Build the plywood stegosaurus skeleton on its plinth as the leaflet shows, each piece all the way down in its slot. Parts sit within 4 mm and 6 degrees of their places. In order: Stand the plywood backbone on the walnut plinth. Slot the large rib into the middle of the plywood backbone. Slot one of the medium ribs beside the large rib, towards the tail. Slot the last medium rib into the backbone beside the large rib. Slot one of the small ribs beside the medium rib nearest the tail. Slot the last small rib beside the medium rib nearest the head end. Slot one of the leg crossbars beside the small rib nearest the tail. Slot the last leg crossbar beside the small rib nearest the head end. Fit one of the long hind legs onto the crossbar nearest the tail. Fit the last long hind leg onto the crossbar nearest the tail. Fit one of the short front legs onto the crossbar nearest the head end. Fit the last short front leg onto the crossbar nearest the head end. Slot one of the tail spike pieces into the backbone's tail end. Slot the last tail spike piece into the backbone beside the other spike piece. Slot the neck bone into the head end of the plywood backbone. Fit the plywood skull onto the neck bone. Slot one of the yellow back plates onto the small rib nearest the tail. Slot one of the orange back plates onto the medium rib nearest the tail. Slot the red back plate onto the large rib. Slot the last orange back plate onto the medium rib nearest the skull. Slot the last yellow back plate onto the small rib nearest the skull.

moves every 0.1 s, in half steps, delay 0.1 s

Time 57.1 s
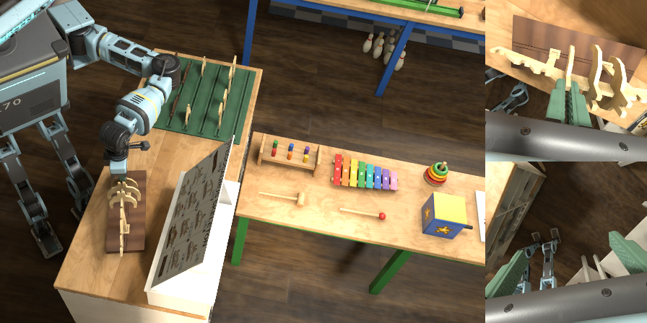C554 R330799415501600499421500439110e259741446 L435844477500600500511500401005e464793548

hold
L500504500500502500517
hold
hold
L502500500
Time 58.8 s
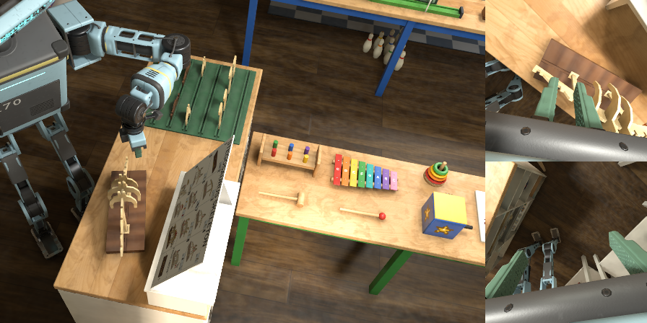C554 R330799415501600499421500439110e259741446 L447838503500600499543499410022e472791576

L546524596502466500500
L545524598502464500500
L545524598500464500500
L546522596500464500500
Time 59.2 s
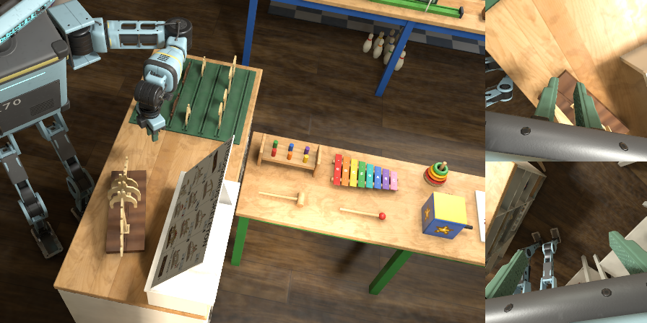C554 R330799415501600499421500439110e259741446 L457844525500600500566499425022e470793600

L543524598500464500500
L543524598500464500500
L546524596502464500500
L546524596502466500500
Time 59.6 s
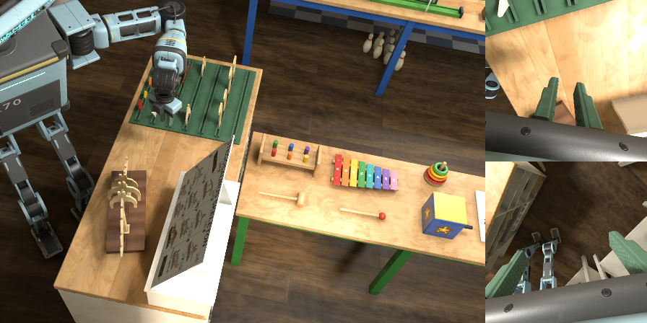C554 R330799415501600499421500439110e259741446 L467849546500600500584500445022e461793623

L546524596500466500500
L546524596500464500500
L544524594500466500500e450496559
L541524585500468500500e453500551
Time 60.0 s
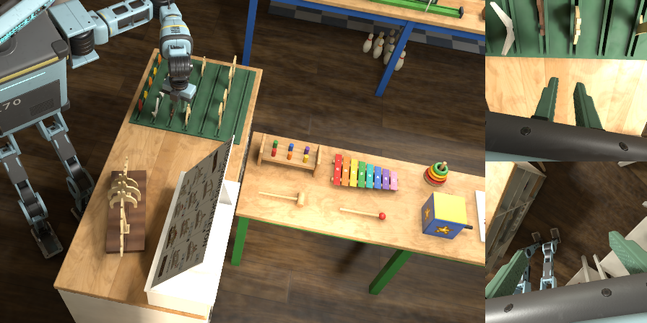C554 R330799415501600499421500439110e259741446 L477854568500600500595500469022e450791639

L532524568500474500500
L521526548502484500500
L512526526502492500500
L505528509500496498500
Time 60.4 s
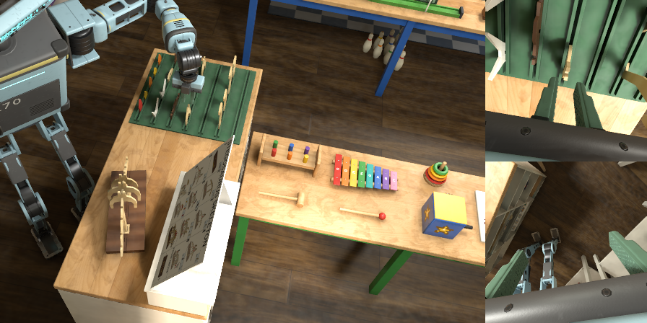C554 R330799415501600499421500439110e259741446 L482860579500600500599500483022e445791644

L500522502
L500510500500500500500
L500502498
hold
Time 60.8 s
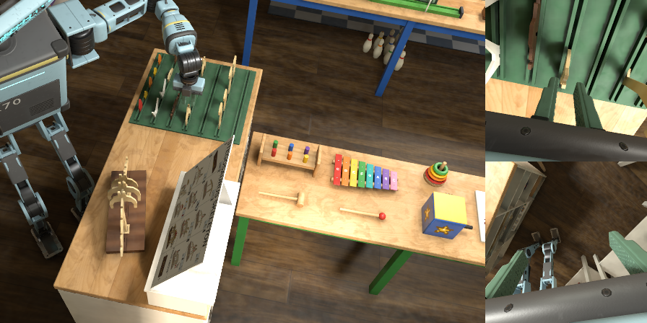C554 R330799415501600499421500439110e259741446 L482863579500600500599500484022e445791644

hold
hold
L498510500
L498520500
L498526502
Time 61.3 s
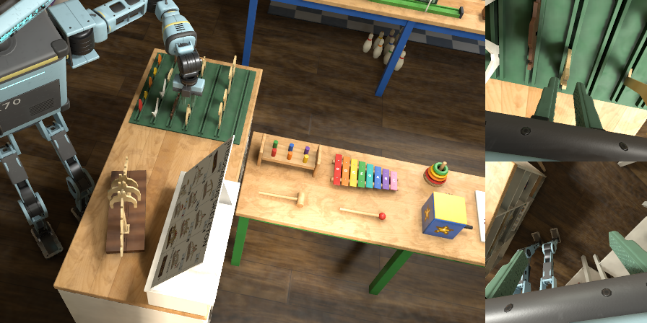C554 R330799415501600499421500439110e259741446 L482865579500600500599500483022e445791643

L500528502
L500526500
L500518500
L498510500
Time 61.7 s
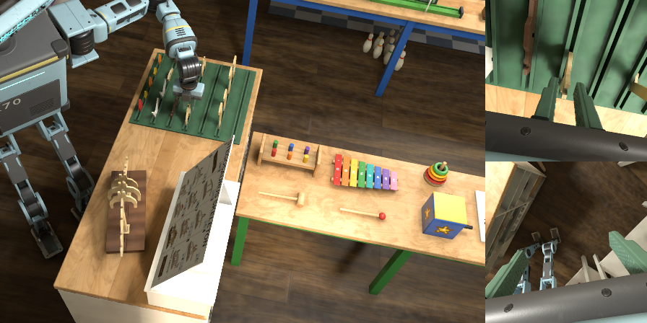C554 R330799415500600499421500439110e259741446 L482870579500600500599500483022e446791642

hold
hold
L500500500500500500478
hold
hold
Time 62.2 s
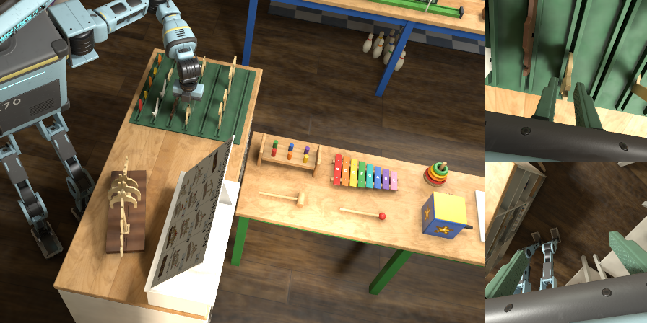C554 R330799415501600499421500439110e259741446 L482871579500600500599500484014e446791642

hold
hold
hold
L500484500
L500466500
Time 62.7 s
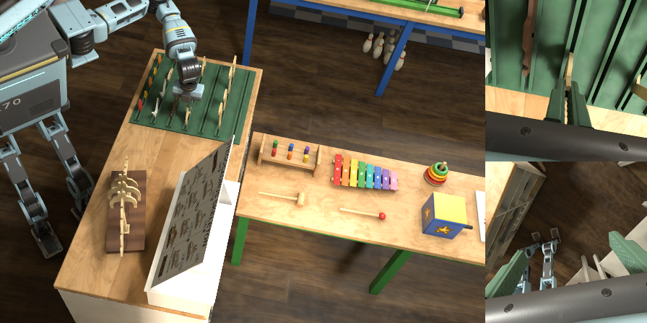C554 R330799415500600499421500439110e259741446 L482871579500600500599500484005e446791642

L497458491500502500500
L493458479500506500500
L485456451500514500500
L475454425500522500500
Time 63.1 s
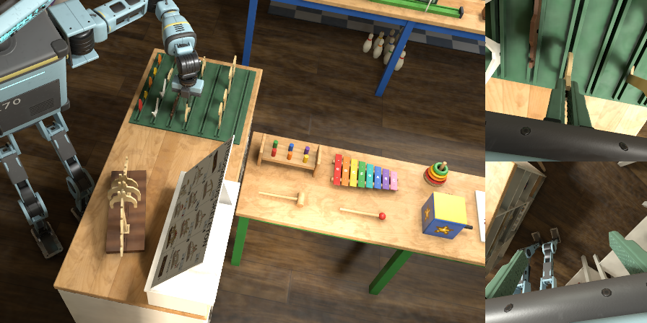C554 R330799415501600499421500439110e259741446 L481861575500600500598500480005e447790641

L472456410502526500500
L468458408500526500500
L468458406500526500500
L468458406500528500500
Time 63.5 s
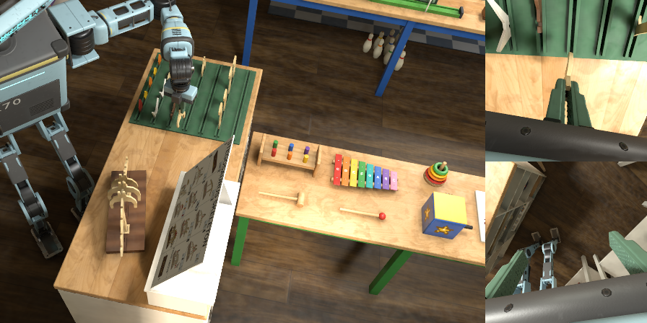C554 R330799415500600499421500439110e259741446 L474852556500600500592500462005e458792629

L468458406500528500500
L468458408500526502500e542496412
L468458406500526500500e539490409
L468458406500526500500
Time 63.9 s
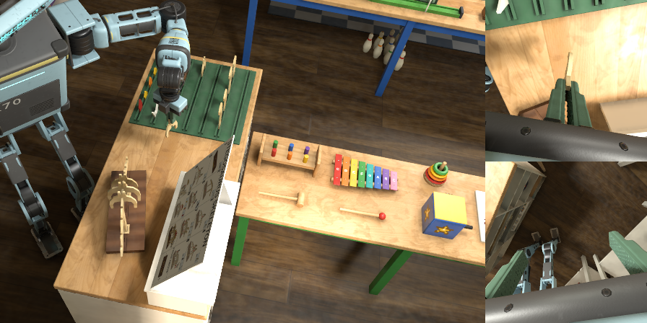C554 R330799415500600499421500439110e259741446 L467842535500600500582500443005e467792609

L468460408500528500500
L468458406498528500500
L468460406500526500500
L468460406500526500500
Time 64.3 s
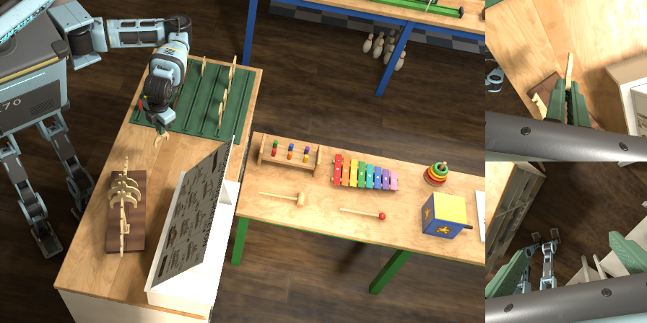C554 R330799415500600499421500439110e259741446 L460833515500600500569500427005e472789587

L468460406500528500500e496474398
L468462406500528500500
L468462406498526500500
L467466404498526500500
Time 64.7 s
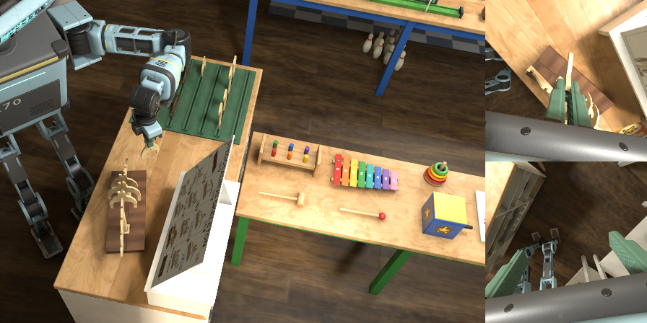C554 R330799415500600499421500439110e259741446 L453824494500600501552501415005e470784564

L467468402498528500500
L467472402500530500500
L465480401500528500500e452480405
L465488401498528498500e446482408
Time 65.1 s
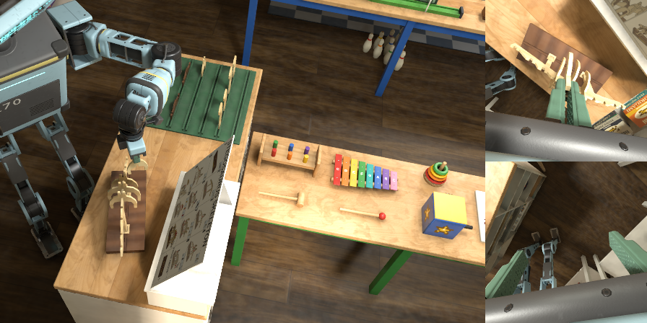C554 R330799415500600499421500439110e259741446 L445818472499600501533501405005e461780542

L468502406498528498500e444490418
L471516414498524500500
L479528438498518500500
L490538464498512500500
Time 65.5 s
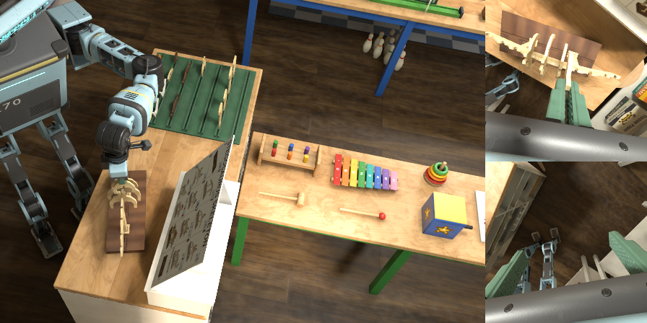C554 R330799414500600499421500439110e259741446 L438819453500600500514500401005e449780526

L496554485
L501560496
L502552500
L502534500
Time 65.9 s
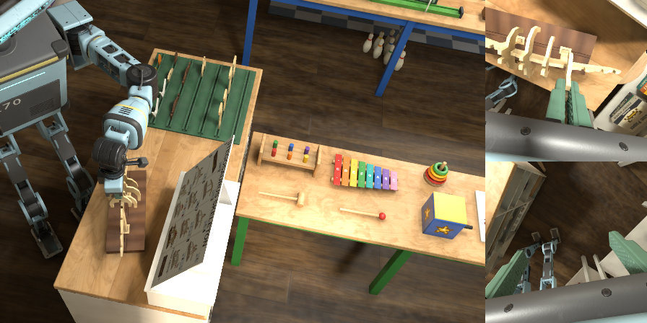C554 R330799415500600499421500439110e259741446 L437830450500600500510500401005e449786525

L500516500
hold
hold
L498506502
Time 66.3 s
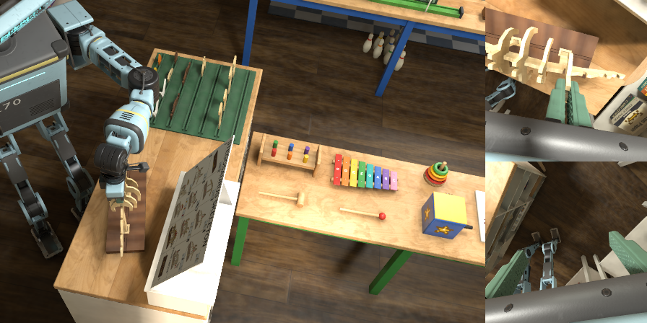C554 R330799415501600499421500439110e259741446 L437833450500600500511500401005e449787525

L497512504
L497514504
L500516502
L500522500
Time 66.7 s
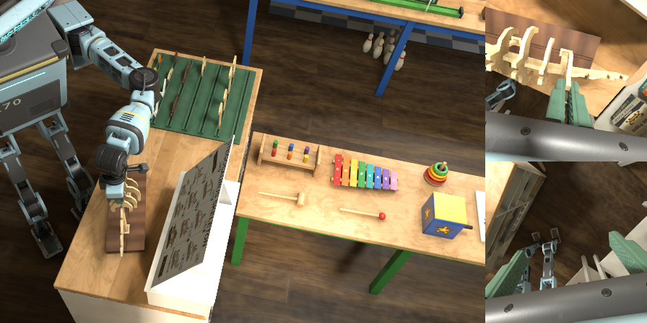C554 R330799415501600499421500439110e259741446 L437836450500600500511500401005e450789526

L500528500
L500530500
L500526500
L500518500
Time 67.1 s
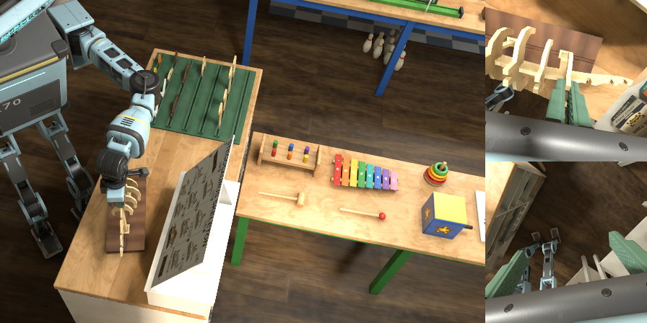C554 R330799415501600499421500439110e259741446 L437842450500600500511500401005e450792526

hold
hold
hold
L500504502502500500517
Le500494500
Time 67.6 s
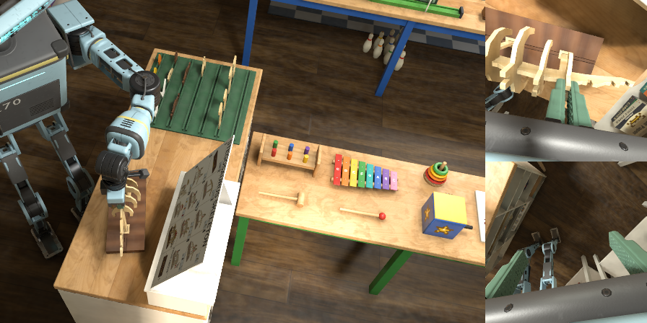C554 R330799415501600499421500439110e259741446 L437843450500600500511500401008e450793526

L500504500
hold
L500490500
L500474500
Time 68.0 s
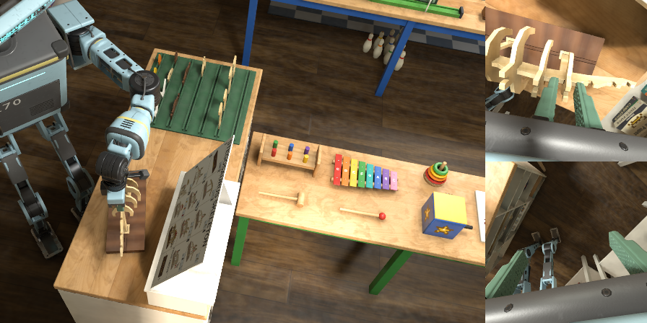C554 R330799415501600499421500439110e259741446 L437843450500600500511500401022e450792526

L500460500
L500454500
L504462511500498500500
L510476528500494500500
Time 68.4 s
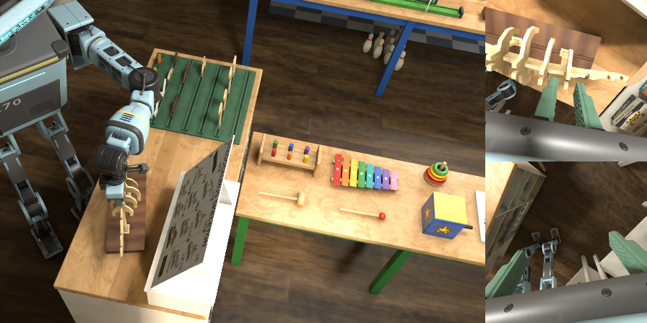C554 R330799415501600499421500439110e259741446 L437834451500600500511500401022e450788526

L516490555500490500500
L524500581500486500500e555500575
L529508598500482500500e559502590
L530510604500480500500
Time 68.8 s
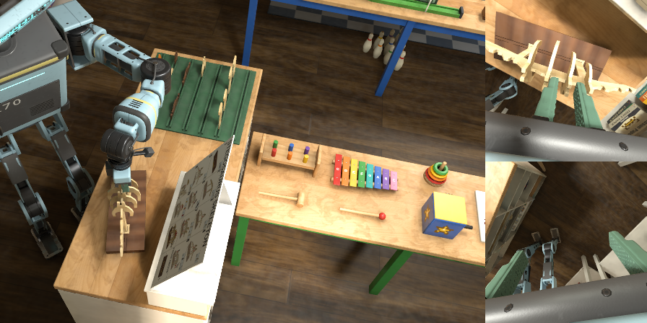C554 R330799415501600499421500439110e259741446 L442833467501600499521499402022e461787541

L528512604502480502500
L528514604502480502500
L528514604502480500500
L530514604502480500500
